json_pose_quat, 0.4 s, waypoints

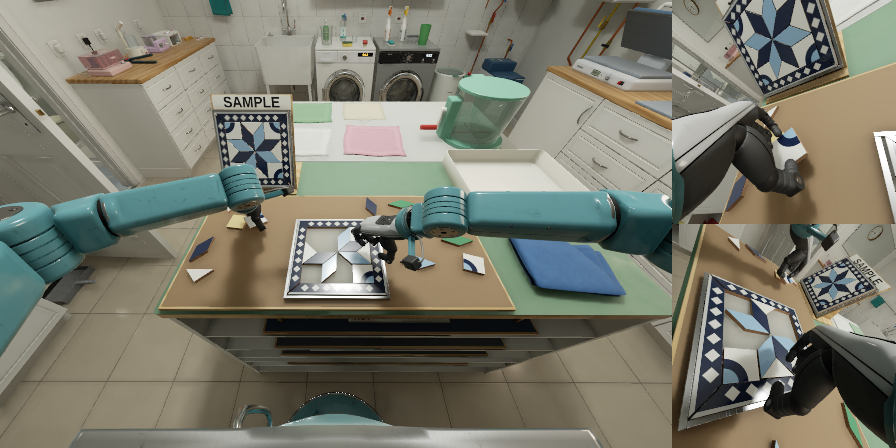R 458 -88 51, -1 1 -100, 66 75 0, 24, tips 17 20 106, 17 74 108, 6 44 74. L 563 221 51, 1 -1 -100, -80 -60 0, 27, tips 17 -19 107, 17 -76 108, 7 -45 64. Base. Head 0 49. Camera 146 0 511, 66 0 -75, 0 -100 0
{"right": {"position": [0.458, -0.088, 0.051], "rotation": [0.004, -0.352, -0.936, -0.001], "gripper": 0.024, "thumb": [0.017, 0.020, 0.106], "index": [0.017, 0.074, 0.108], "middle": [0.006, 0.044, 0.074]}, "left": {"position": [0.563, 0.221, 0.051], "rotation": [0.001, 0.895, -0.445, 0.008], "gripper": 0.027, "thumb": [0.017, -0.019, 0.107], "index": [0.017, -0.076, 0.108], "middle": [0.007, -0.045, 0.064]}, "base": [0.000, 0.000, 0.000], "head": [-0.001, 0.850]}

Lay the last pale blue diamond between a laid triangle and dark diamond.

{"right": {"position": [0.452, -0.169, 0.045], "rotation": [0.000, -0.520, -0.854, 0.000]}, "left": {"position": [0.546, 0.134, 0.050], "rotation": [0.000, 0.976, -0.217, 0.009], "gripper": 0.012, "thumb": [0.017, -0.030, 0.104], "index": [0.018, -0.065, 0.104]}, "head": [-0.004, 0.850]}
